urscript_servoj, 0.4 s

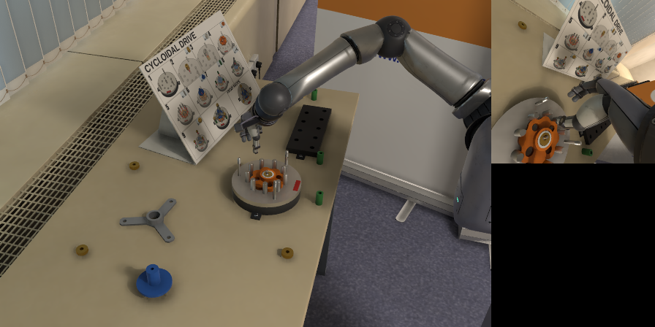R joints 121 19 48 82 88 76 -73, 599 -120 133, 0 0 -100, 63 -77 0, 41, tips 12 13 105, 20 66 105, 5 66 106, -8 34 55. Torso joints 755. Base. Camera 306 917 903, 22 -76 -61, -96 -28 0
servoj([2.1152, 0.3332, 0.8424, 1.4245, 1.5326, 1.3247, -1.2717])
rq_move(126)
set_thumb([0.012, 0.013, 0.105])
set_index([0.020, 0.066, 0.105])
set_middle([0.005, 0.066, 0.106])
set_ring([-0.008, 0.034, 0.055])
set_torso([0.755])
set_base([0.000, 0.000, 0.0000])

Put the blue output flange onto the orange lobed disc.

servoj([2.1051, 0.3281, 0.8419, 1.4075, 1.5339, 1.3213, -1.2806])
rq_move(125)
set_thumb([0.012, 0.012, 0.105])
set_middle([0.005, 0.066, 0.105])
set_base([0.024, -0.004, 0.0475])
